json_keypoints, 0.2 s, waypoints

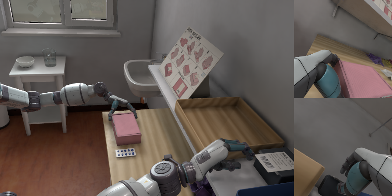R 1046 -414 1188, 94 -2 -35, 35 -1 94, 30, tips 21 33 153, 30 83 155, 6 83 154. L 796 353 815, 2 -85 -53, -100 -2 0, 119, tips 21 23 146, 29 -136 149, 6 -129 155. Base. Camera 580 -917 1746, 23 83 -51, 97 -22 8
{"right": {"points": [933.0, -411.7, 1229.3, 1037.0, -414.2, 1164.5, 1054.2, -414.6, 1211.3], "thumb": [21.1, 32.9, 153.1], "index": [29.9, 83.0, 154.6], "middle": [6.3, 83.4, 154.1]}, "left": {"points": [793.5, 455.1, 878.1, 726.7, 351.4, 814.8, 865.7, 354.8, 815.1], "thumb": [20.9, 23.1, 145.8], "index": [29.4, -136.1, 149.3], "middle": [6.0, -128.9, 154.9]}, "base": [0.0, 0.0, 0.000]}

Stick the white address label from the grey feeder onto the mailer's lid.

{"right": {"points": [947.5, -416.4, 1229.3, 1051.5, -419.0, 1164.7, 1068.6, -419.4, 1211.2], "thumb": [21.3, 33.2, 153.2], "index": [29.8, 83.8, 154.8], "middle": [6.3, 83.2, 154.0]}, "left": {"points": [794.0, 455.3, 878.2, 726.9, 351.7, 814.9, 865.9, 355.1, 814.8], "thumb": [20.7, 18.8, 146.8], "index": [29.3, -131.5, 151.0], "middle": [5.7, -120.2, 155.6]}}
